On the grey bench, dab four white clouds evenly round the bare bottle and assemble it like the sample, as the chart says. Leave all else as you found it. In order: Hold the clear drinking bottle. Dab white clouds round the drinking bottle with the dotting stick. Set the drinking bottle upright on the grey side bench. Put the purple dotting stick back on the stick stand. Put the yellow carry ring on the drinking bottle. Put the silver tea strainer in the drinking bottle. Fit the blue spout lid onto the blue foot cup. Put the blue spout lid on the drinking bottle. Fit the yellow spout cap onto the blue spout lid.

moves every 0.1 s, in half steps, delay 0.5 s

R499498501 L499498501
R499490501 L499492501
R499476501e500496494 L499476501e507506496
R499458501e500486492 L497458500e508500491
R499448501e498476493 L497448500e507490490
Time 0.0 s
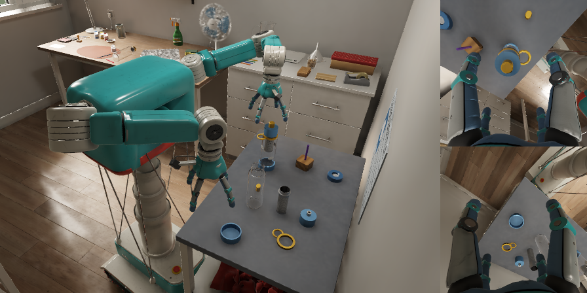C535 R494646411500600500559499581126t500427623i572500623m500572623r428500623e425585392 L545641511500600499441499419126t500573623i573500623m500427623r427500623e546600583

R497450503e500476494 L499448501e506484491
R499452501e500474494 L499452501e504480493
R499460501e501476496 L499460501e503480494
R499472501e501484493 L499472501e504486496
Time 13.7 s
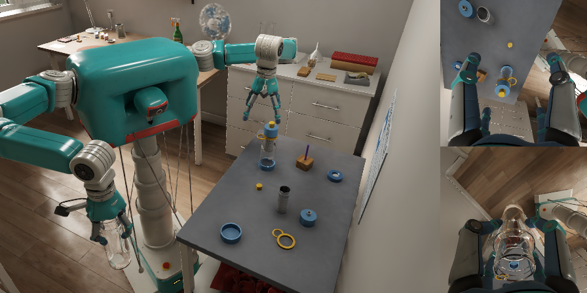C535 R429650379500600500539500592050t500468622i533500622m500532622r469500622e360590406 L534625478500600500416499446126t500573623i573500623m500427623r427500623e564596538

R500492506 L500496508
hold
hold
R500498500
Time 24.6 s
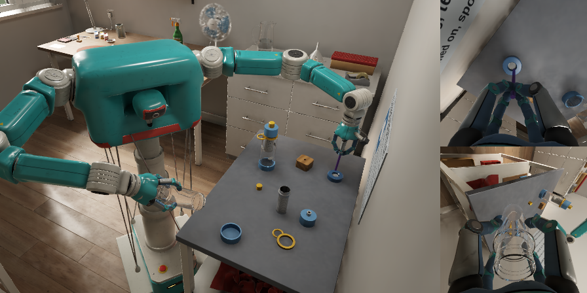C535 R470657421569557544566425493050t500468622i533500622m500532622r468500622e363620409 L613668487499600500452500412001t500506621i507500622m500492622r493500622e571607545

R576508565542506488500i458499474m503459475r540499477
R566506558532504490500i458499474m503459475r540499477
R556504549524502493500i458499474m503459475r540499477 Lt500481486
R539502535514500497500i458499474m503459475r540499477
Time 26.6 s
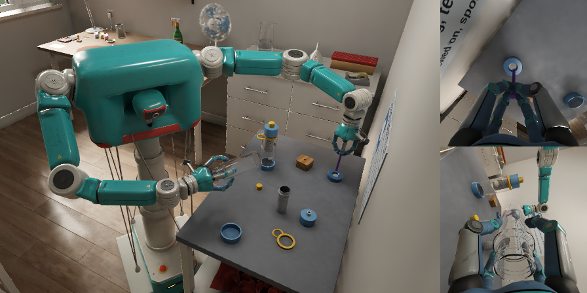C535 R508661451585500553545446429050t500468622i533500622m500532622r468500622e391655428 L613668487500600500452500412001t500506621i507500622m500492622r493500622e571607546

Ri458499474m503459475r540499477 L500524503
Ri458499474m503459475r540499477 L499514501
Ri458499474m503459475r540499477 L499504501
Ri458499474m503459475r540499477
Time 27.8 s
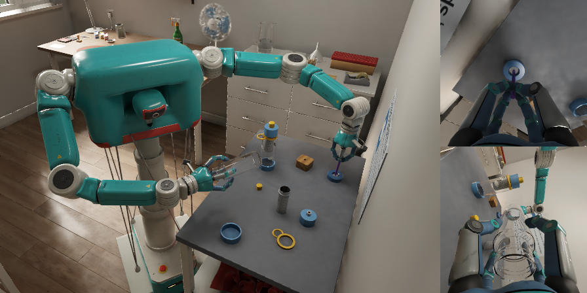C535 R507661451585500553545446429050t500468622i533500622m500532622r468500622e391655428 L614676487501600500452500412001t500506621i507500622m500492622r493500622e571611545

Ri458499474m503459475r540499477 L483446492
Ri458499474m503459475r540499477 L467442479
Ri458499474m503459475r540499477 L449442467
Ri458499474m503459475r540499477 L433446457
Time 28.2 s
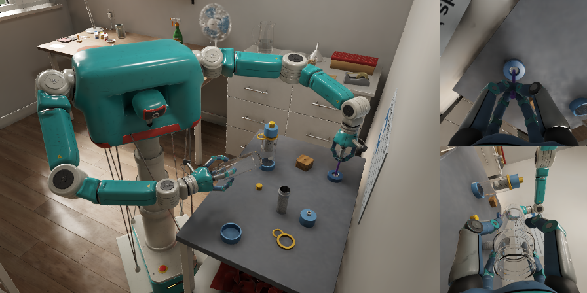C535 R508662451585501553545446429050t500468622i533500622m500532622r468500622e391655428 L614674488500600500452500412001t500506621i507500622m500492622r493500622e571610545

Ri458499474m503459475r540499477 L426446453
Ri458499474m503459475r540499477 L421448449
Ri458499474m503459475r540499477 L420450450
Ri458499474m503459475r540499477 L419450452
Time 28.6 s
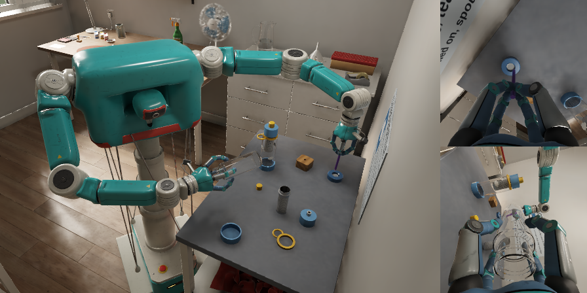C535 R508661451585500553545446429050t500468622i533500622m500532622r468500622e391655428 L609665484500600500452500412001t500506621i507500622m500492622r493500622e571605546

Ri458499474m503459475r540499477 L417450456t500482487i470499474r530499474
Ri458499474m503459475r540499477 L413452463
Ri458499474m503459475r540499477 L408454469e494480472
Ri458499474m503459475r540499477 L408454477
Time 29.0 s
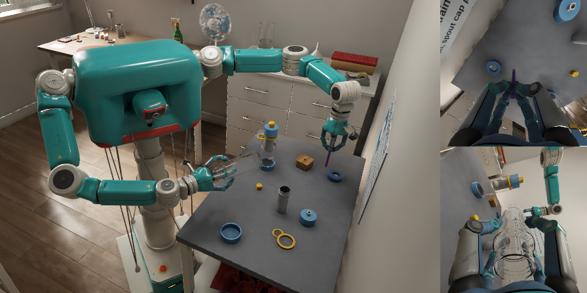C535 R508661451585500553545446429050t500468622i533500622m500532622r468500622e391655428 L591653472500600500452500412001t500506621i507500622m500492622r493500622e570602542

Ri458499474m503459475r540499477 L405456486
Ri458499474m503459475r539499478 L402458492
Ri458499474m503459475r539499478 L401458493
Ri458499474m503459475r540499478 L402458494
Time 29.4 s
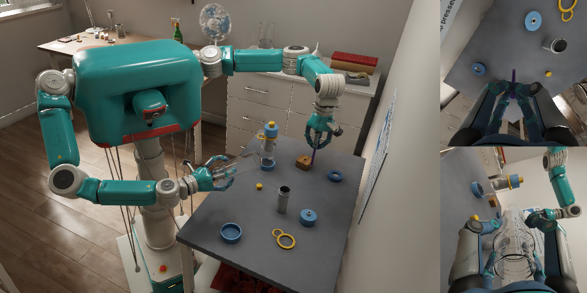C535 R508661451585500553545446429050t500468622i533500622m500532622r468500622e391654429 L575644464500600500452500412001t500506622i507500622m500492622r493500622e569599535

Ri458499474m503459475r540499478 L401458496
Ri458499474m503459475r540499477 L401460496e484468465
Ri458499474m503459475r540499477 L407464496e480460464
Ri458499474m503459475r539499478 L415472496
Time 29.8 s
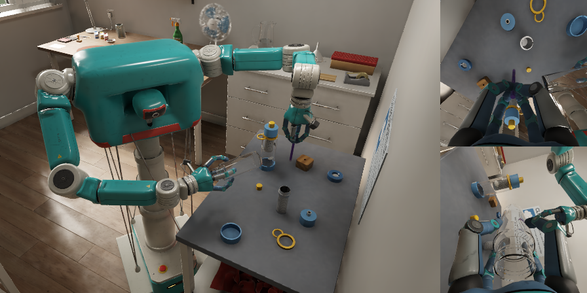C535 R508661451585500553545446429050t500468622i533500622m500532622r468500622e391654429 L555635461500600500452500412001t500506622i507500622m500492622r493500622e568595530

Ri458499474m503459475r539499478 L428484497i470499474r530499474
Ri458499474m503459475r539499478 L446500498i470499474r530499474
Ri458499474m503459475r539499478 L463512501i470499474r530499474
Ri458499474m503459475r539499478 L479516502i470499474r530499474
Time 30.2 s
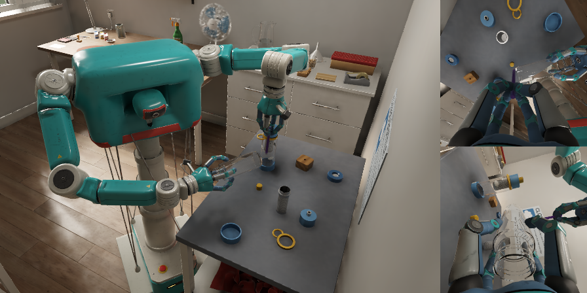C535 R508661451585500553545446429050t500468622i533500622m500532622r468500622e391655429 L534627459500600500452500412001t500506622i507500622m500492622r493500622e564589522

Ri458499474m503459475r539499478 L492512500i470499474r530499474
Ri458499474m503459475r539499478 L497506500i470499474r530499474
Ri458499474m503459475r539499478 Li470499474r530499474
Ri458499474m503459475r539499478 L500498503i470499474r530499474
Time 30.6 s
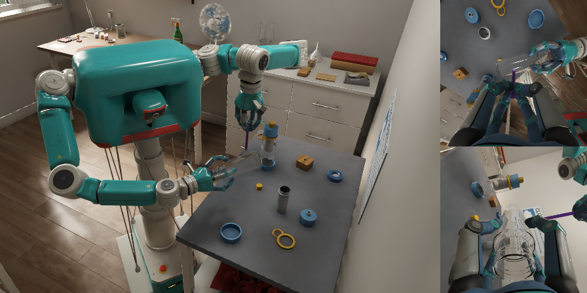C535 R508661451585500553545446429050t500468622i533500622m500532622r468500622e391655428 L520625458500600500452500412001t500506622i507500622m500492622r493500622e561588515

Ri458499474m503459475r539499478 Li470499474r530499474
Ri458499474m503459475r539499478 Li470499474r530499474
Ri458499474m503459475r539499478 Li470499474r530499474
Ri458499474m503459475r539499478 Li470499474r530499474
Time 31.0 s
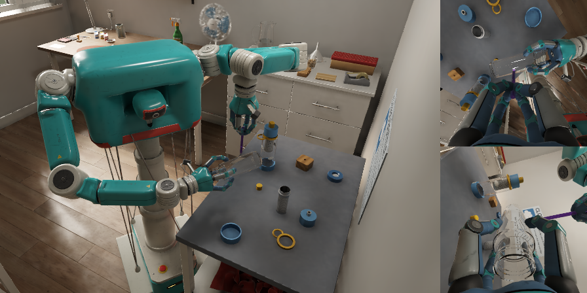C535 R508661451585500553545446429050t500468622i533500622m500532622r468500622e391655428 L518628458500600500452500412001t500506622i507500622m500492622r493500622e561589514

Ri458499474m503459475r539499478 Li470499474r530499474
Ri458499474m503459475r539499478 L497500503i470499474r530499474
Ri458499474m503459475r539499478 L496510507i470499474r530499474
Ri458499474m503459475r539499478 L494522509499500499500i470499474r530499474
Ri458499474m503459475r539498478 L496526507i470499474r530499474
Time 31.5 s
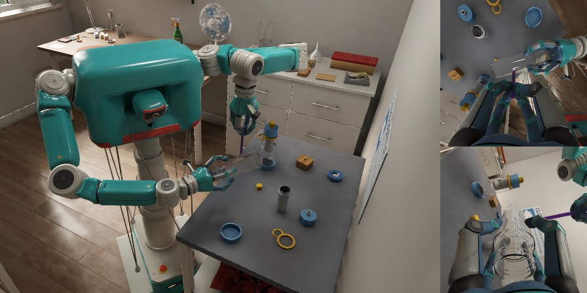C535 R508661451585500553545446429050t500468622i533500622m500532622r468500622e391655428 L518628458500600500452500412001t500506622i507500622m500492622r493500622e561589514

Ri458499474m503459475r539498478 L497522506i470499474r530499474
Ri458499474m503459475r539498478 L499512501i470499474r530499474
Ri458499474m503459475r540498478 L499504501i470499474r530499474
R500492503500500497500i458499474m503459475r540498478 Li470499474r530499474
Ri458499474m503459475r540498478 Li470499474r530499474
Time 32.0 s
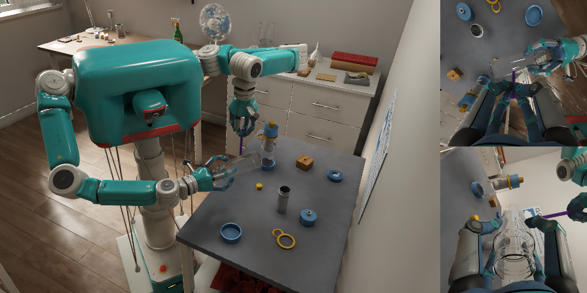C535 R508661451585500553545446429050t500468622i533500622m500532622r468500622e391655428 L517632459500600500452500412001t500506622i507500622m500492622r493500622e562591515

Ri458499474m503459475r540498478 Li470499474r530499474
Ri458499474m503459475r540498478 Li470499474r530499474
Ri458499474m503459475r540498478 L499498501i470499474m500530475r530499474
Ri458498474m503459475r540498478 L500490503i470499474r530499474
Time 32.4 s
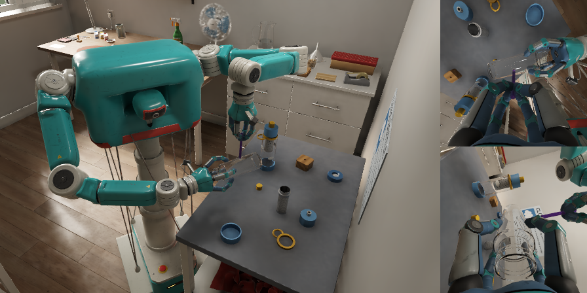C535 R508662451585501553545446429050t500468622i532500622m500532622r468500622e391654428 L517634459500600500452500412001t500506621i507500622m500492622r493500622e562592515

R499494501497500494500i458498474m503459475r540498478 L500482503i470499474r530499474
R499496501480500486500i458498474m503459475r539498478 L500484503i470498474r530498474
R499500501467500479500i458498474m503459475r539498478 L503490503i470498474r530498474
R499498501476500482500i458498474m503459475r539498478 L503504503i470498474r530498474
R499498501i458498474m503459475r539498478 L500512503i470498474r530498474
Ri458498474m503459475r539498478 L497510503i470498474r530498474
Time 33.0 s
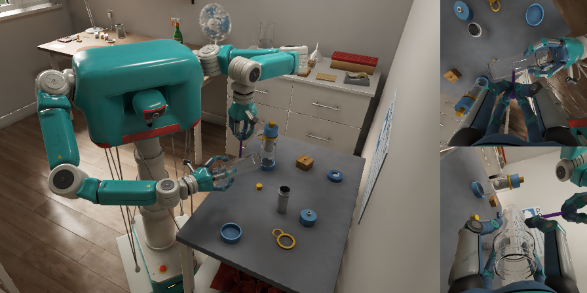C535 R508661451585500553545445429050t500468622i532500622m500532622r468500622e391655429 L517633459500600500452500412001t500506622i507500622m500492622r493500622e562591515

Ri458498474m503459475r539498478 L499500501i470498474r530498474
Ri458498474m503459475r539498478 L499490501i470498474r530498474
R500494503496500496500i458498474m503459475r539498478 L500482503i470498474r530498474
R499496501479500488500i458498474m503459475r539498478 L499484501i470498473r530498473
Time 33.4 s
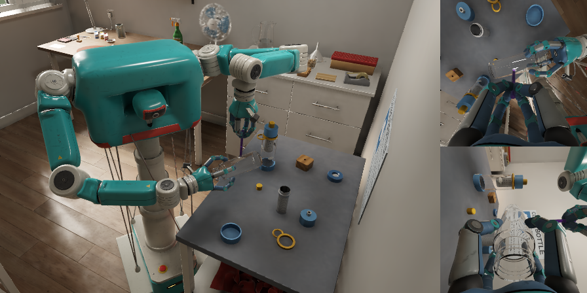C535 R508661451585500553537429440050t500468622i532500622m500532622r468500622e391656430 L518633460500600500452500412001t500506621i507500622m500492622r493500622e562591516

R499498501467500479500i458498474m503459475r539498478 L499494501i470498473r530498473
R499498501476500485500i458498474m503459475r539498478 L499506501i470498473r530498473
Ri458498474m503459475r539498478 L500514503i470498474r530498474
R499496501499500499500i458498474m503459475r539498478 L500510503i470498474r530498474
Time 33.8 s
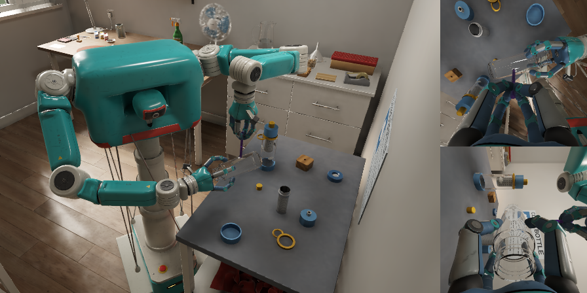C535 R508661451585500553537429440050t500468622i532500622m500532622r468500622e391656430 L518632460500600500452500412001t500506622i507500622m500492622r493500622e562591516

Ri458498474m503459475r539498478 Li470498474r530498474
Ri458498474m503459475r539498478 L497500503i470498474r530498474
Ri458498474m503459475r539498478 Li470498474r530498474
Rt500529487i458498474m503459475r539498478 Li470498474r530498474
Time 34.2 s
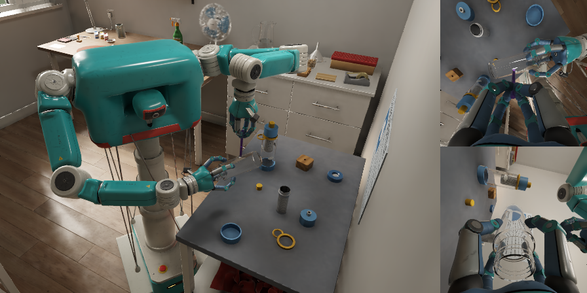C535 R508661451585500553530417453050t500468622i532500622m500532622r468500622e391657431 L518632460500600500452500412001t500506622i507500622m500492622r493500622e562591516

Ri458498474m503459475r539498478 Li470498474r530498474
Ri458498474m503459475r539498478 L499496501i470498474r530498474
Rt500530486i458498473m503459475r539498478 L499486501i470498474r530498474
Ri458498474m503459475r539498478 L501474501i470498474r530498474
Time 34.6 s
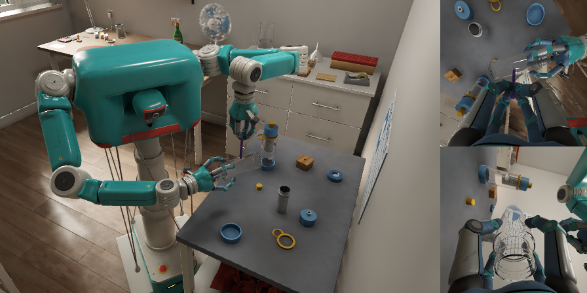C535 R507662451585500553530417453050t500468622i532500622m500532622r468500622e391657431 L518633460500600500452500412001t500506621i507500622m500492622r493500622e562592516

Ri458498474m503459475r539498478 L510466501i470498473r530498473
Ri458498473m503459475r539498478 L524466504i470498473r530498473
Ri458498473m503459475r539498478 L548478505i470498474r530498474
R500496503503500500500i458498473m503459475r539498478 L571496505i470498474r530498474
Ri458498474m503459475r539498478 L586516506i470498474r530498474
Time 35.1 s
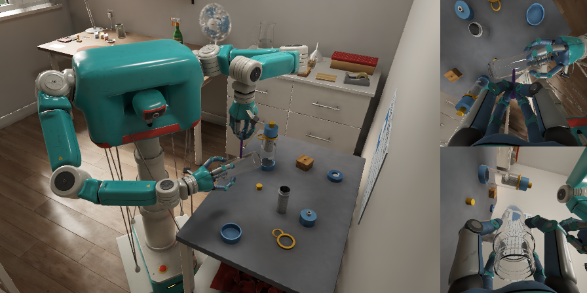C535 R508661451585500553530417453050t500468622i532500622m500532622r468500622e391657431 L518632460500600500452500412001t500506622i507500622m500492622r493500622e562591516

R499496501501500501500i458498474m503459475r539498478 L596528507i470498473r530498473
R499498501501500501500i458498474m503459475r539498478e499504504 L599532507500500500500i470498473r530498473
Ri458498474m503459475r539498478e500506506 L601534506i470498474r530498474
R499496501503500500500i458498473m503459475r539498478 L601534506i470498474r530498474
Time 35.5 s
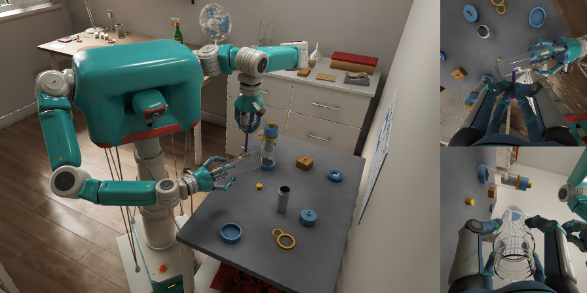C535 R507661451585500553529417453050t500468622i532500622m500532622r468500622e391657431 L526627460500600500452500412001t500506622i507500622m500492622r493500622e564590521

R499496501i458498473m503459475r539498478 L599532507i470498473r530498473
R499496501501500501500i458498474m503459475r539498478 L598534511i470498473r530498473
R500498503501500501500i458498474m503459475r539498478 L596536518i470498474r530498474
R499496501503500500500i458498473m503459475r539498478 L592538525i470498474r530498474e505506524
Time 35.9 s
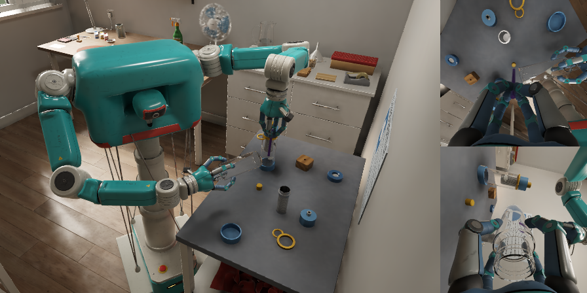C535 R508661451585500553530418452050t500468622i532500622m500532622r468500622e391658431 L549634461500600500452500412001t500506622i507500622m500492622r493500622e568593530

R499496501503500500500i458498473m503459475r539498478 L590538531i470498473r530498473
Ri458498473m503459475r539498478 L587540540i470498473r530498473
R500496503501500501500i458498474m503459475r539498478 L584542548500500500500i470498473r530498473
Ri458498474m503459475r539498478 L580544553i470498474r530498474
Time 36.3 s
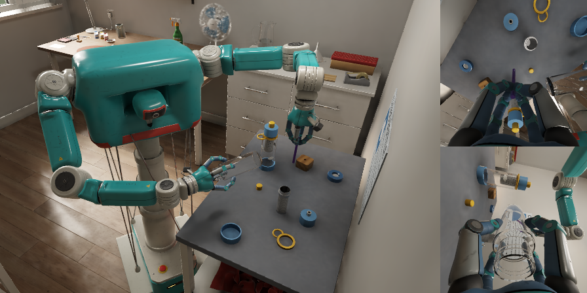C535 R508661451585500553531419451050t500468622i532500622m500532622r468500622e391658431 L568641463500600500452500412001t500506622i507500622m500492622r493500622e569597536

R499496501503500500500i458498473m503459475r539498478 L577544553i470498474r530498474
R497496500503500500500i458498473m503459475r539498478 L576546554i470498474r530498474
R499496501503500500500i458498473m503459475r539498478 L573548551i470498473m500530474r530498473
Ri458498473m503459475r539498478 L563548544i470498473r530498473
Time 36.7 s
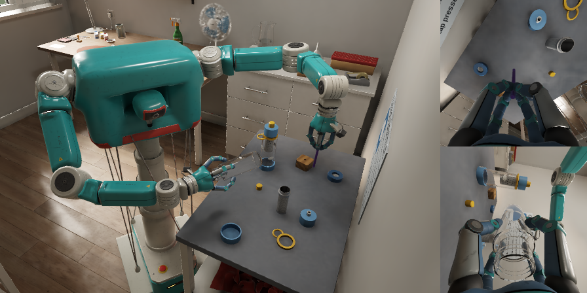C535 R508661451585500553532420450050t500468622i532500622m500532622r468500622e391658431 L588651470500600500452500412001t500506622i507500622m500492622r493500622e570599541

R500496503501500501500i458498473m503459475r539498478 L549548533i470498474r530498474
R499496501501500501500i458498473m503459475r539498478 L527548521i470498474r530498474
R499496501503500500500i458498473m503459475r539498478 L511544511i470498474r530498474
R499498501503500500500i458498473m503459475r539498478 L503534503i470498474r530498474
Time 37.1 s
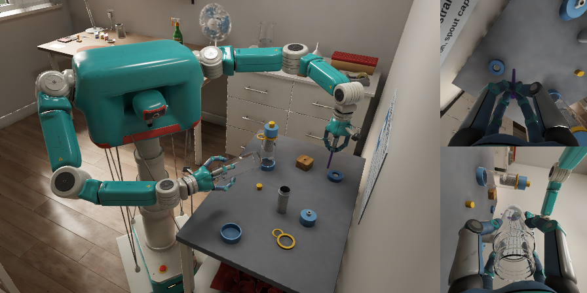C535 R507661451585500553532421448050t500468622i532500622m500532622r468500622e391658431 L605661481500600500452500412001t500506622i507500622m500492622r493500622e571603546

Ri458498473m503459475r539498478 L499520501i470498474r530498474
R499496501501500501500i458498473m503459475r539498478 L499508501i470498474m500530475r530498474
Ri458498473m503459475r539498478 L499498501i470498474r530498474
R499496501503500500500i458498473m503459475r539498478 L499488501i470498474r530498474
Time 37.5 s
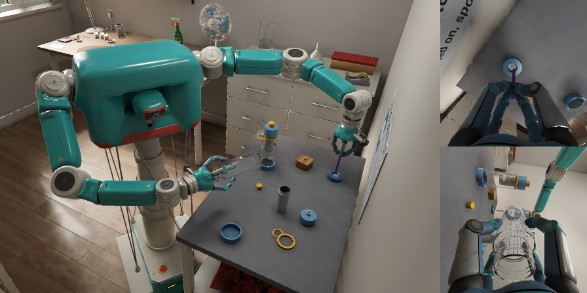C535 R508661451585500553533422447050t500468622i532500622m500532622r468500622e391658430 L614672488500600500452500412001t500506622i507500622m500492622r493500622e571608545

R500498503503500500500i458498473m503459475r539498478 L497474500i470498474r530498474
R500496503503500500500i458498473m503459475r539498478 L491456497i470498474r530498474
R499496501501500501500i458498473m503459475r539498478 L483444492i470498474r530498474
R499496501501500501500i458498473m503459475r539498478 L463440478i470498474r530498474
